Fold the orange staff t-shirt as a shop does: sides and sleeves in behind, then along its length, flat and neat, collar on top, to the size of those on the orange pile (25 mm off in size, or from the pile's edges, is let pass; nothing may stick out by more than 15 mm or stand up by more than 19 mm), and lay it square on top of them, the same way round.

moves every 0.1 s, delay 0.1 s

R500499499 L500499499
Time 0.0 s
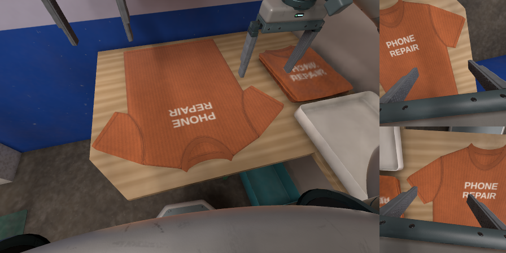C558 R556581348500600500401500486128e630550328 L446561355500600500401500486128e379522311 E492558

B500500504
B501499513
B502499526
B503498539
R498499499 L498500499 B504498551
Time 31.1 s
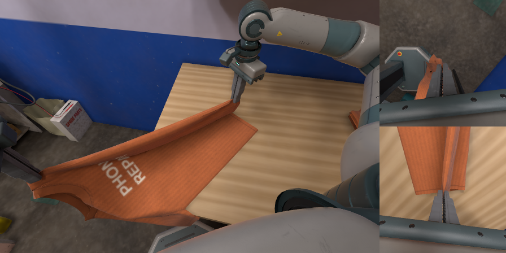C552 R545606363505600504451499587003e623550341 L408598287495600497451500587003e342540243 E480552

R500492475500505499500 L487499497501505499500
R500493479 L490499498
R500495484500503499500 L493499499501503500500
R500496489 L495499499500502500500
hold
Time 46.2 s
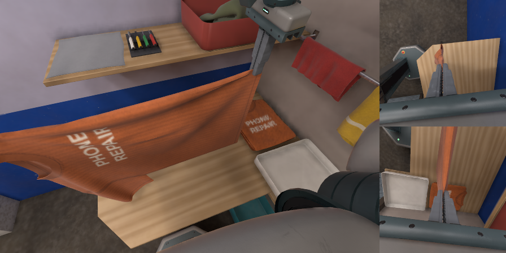C552 R549568353508599512462492592003e625524335 L404568294497600509462491592003e343528238 E480552

R499501520504501501500 L498501522503501502500
R499501526504501501500 L497501530504501502500
R499502531505501502500 L497501536504501502500
R499502537506501502500 L496501543505501502500
R498502542507501503500 L496502548506501502500
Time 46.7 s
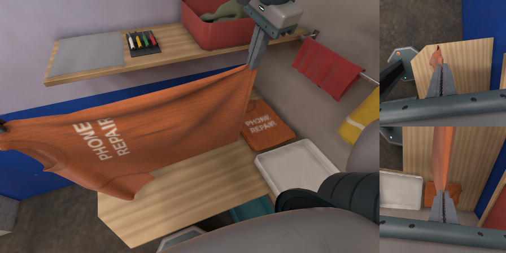C552 R548569362506598516463487592003e625525336 L403569304495599512463487592003e344529244 E480552

R498502546507501502500 L496502551507501503500
R498502547507501502500e494503506 L496502553508501503500e510502526
R498501548507501502500 L495502554508501503500
R498502547507502503500 L495502554508501503500
R498501547508502503500 L495502553508502503500
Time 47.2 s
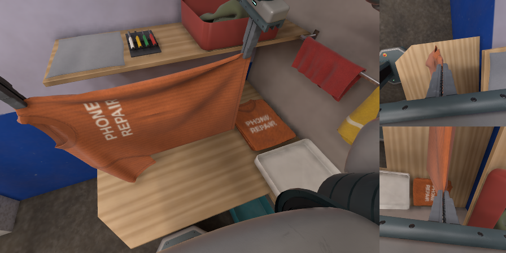C552 R547570380504597524465479591003e623527337 L402570324492598519465479591003e347530254 E480552

R498502547508501503500 L495501553508502503500
R498501545508501502500 L495501550507502503500
R498501541507501502500 L496501546507501502500
R498501535506501502500 L496501539506501502500
R498500529505501501500 L497501533505501502500
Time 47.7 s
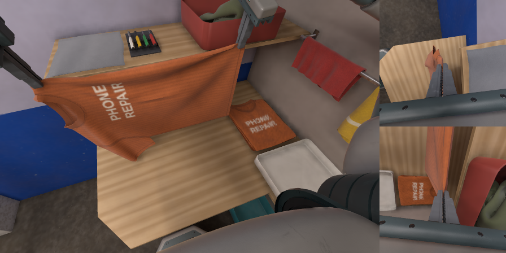C552 R546571397501595532467470590003e620529340 L400571343490596527467471590003e352531263 E480552

R499499522504501501500 L497500526504501502500e507501513
R499499516 L498500519e506498510
R500500510 L499499512503500501500e504500507
Le503500505
R500499501 L499499501
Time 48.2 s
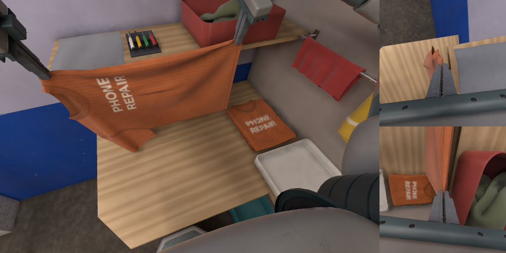C552 R546572405500594535468467589003e618530341 L399572352488594532469466589003e354531268 E480552

R500498499501500500500
L499500498500500500500
hold
L500499498
hold
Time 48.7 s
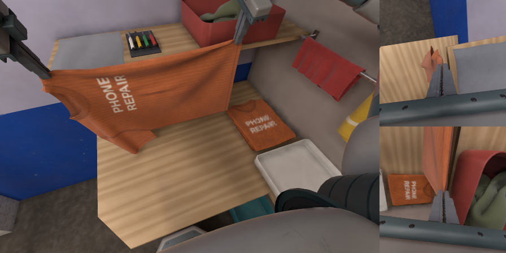C552 R546572405500593536468466589003e618530342 L399572353488594532469466589003e354532268 E480552

hold
hold
hold
hold
hold
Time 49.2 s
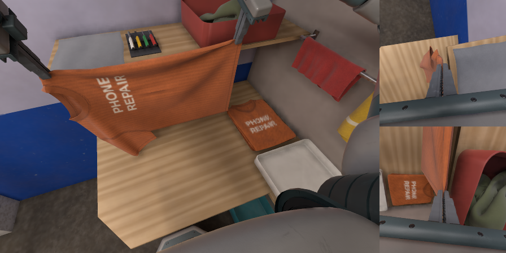C552 R546572405500593536468466589003e618530341 L399572353488594532469466589003e354532268 E480552

hold
hold
hold
hold
hold
hold
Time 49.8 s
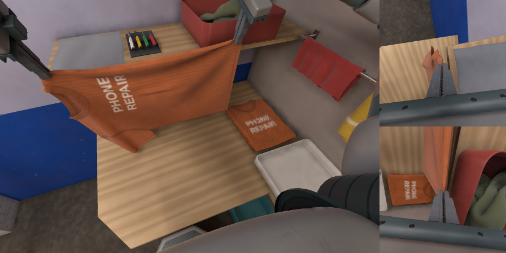C552 R546572405500593536468466589003e618530341 L399572353488594532469466589003e354532268 E480552

hold
hold
hold
hold
hold
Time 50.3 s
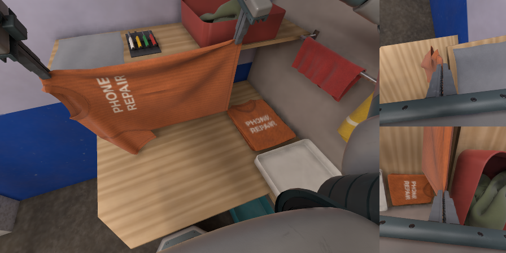C552 R546572405500593536468466589003e618530341 L399572353488594532469466589003e354532268 E480552

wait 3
R501500495 L501501494
R502503491500500500500 L502503490499500499500
R504507485499500500500 L503507484498500499500
R506510479497500500500 L505510479497500498500
R508515474496500499500 L507515474496500498500
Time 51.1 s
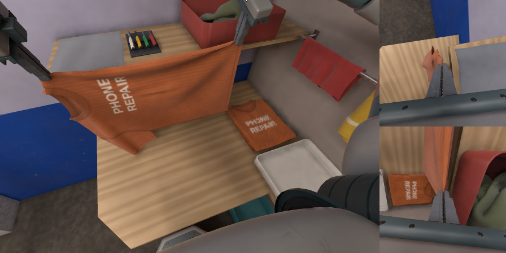C552 R546573404500593536468466589003e619531341 L399573351489594531468467589003e354532267 E480552

R509520470495500498500e509505494 L509520471496500498500
R510525469495500498500 L510525470495500498500
R510528470494500498500 L510529470495500498500
R509530471494500498500 L510531471494500498500
R510533472494501498500 L510533471494500498500
